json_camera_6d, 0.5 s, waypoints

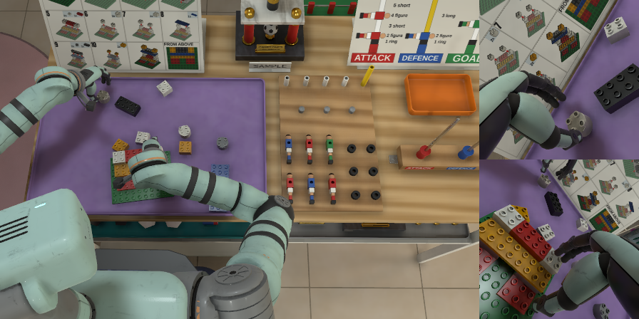R -212 7 1139, 0 41 91, -14 -90 40, 64, tips 12 1 104, 21 78 106, 5 78 106. L -378 -189 1234, 0 35 94, -35 88 -32, 44, tips 13 -11 104, 20 -68 106, 5 -68 105. Base. Camera 1949, 0 -35 -94
{"right": {"position": [-0.212, 0.007, 1.139], "rotation": [-0.991, 0.125, -0.053, -0.136, -0.904, 0.405], "gripper": 0.064, "thumb": [0.012, 0.001, 0.104], "index": [0.021, 0.078, 0.106], "middle": [0.005, 0.078, 0.106]}, "left": {"position": [-0.378, -0.189, 1.234], "rotation": [0.936, 0.328, -0.126, -0.352, 0.879, -0.323], "gripper": 0.044, "thumb": [0.013, -0.011, 0.104], "index": [0.020, -0.068, 0.106], "middle": [0.005, -0.068, 0.105]}, "base": [0.000, 0.000, 0.000]}

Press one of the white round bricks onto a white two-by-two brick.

{"right": {"position": [-0.211, 0.004, 1.135], "rotation": [-0.985, 0.162, -0.066, -0.174, -0.897, 0.405], "gripper": 0.057, "thumb": [0.012, 0.006, 0.105], "index": [0.020, 0.073, 0.106], "middle": [0.005, 0.074, 0.105]}, "left": {"position": [-0.379, -0.185, 1.243], "rotation": [0.942, 0.314, -0.117, -0.335, 0.884, -0.326], "gripper": 0.044, "thumb": [0.013, -0.011, 0.104], "index": [0.020, -0.068, 0.106], "middle": [0.005, -0.068, 0.105]}, "base": [0.000, 0.000, 0.000]}
